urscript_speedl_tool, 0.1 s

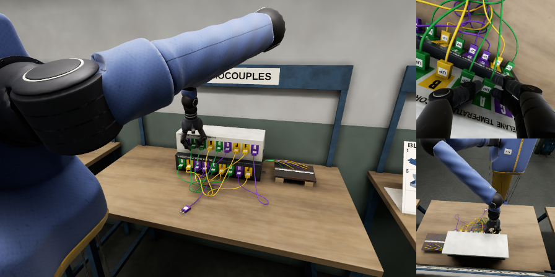R -84 501 1126, 2 97 24, -100 4 -8, 16, tips 0 -18 175, 15 21 177, -15 21 178. Base. Camera 667, -1 38 92, 100 2 0

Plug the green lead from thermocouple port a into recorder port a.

speedl(in_tool([-0.006, -0.001, -0.020, 0.00, 0.00, 0.00]), a=5)
rq_move(210)
set_thumb([0.000, -0.029, 0.006])
set_index([0.000, 0.017, 0.005])
set_middle([0.000, 0.016, 0.005])
set_base([0.000, 0.000, 0.00])
